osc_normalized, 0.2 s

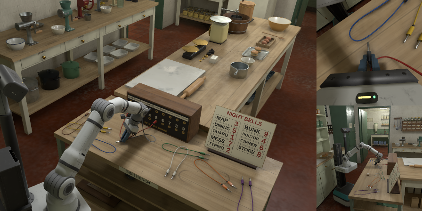R 559 240 25, -50 9 -86, 18 98 0, 13. Base. Camera -282 -1109 1297, 53 65 -54, 80 -60 6

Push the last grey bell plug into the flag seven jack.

[-0.035, -0.073, 0.124, -0.001, 0.001, -0.098, 0.99, 0.000, 0.000, 0.000]
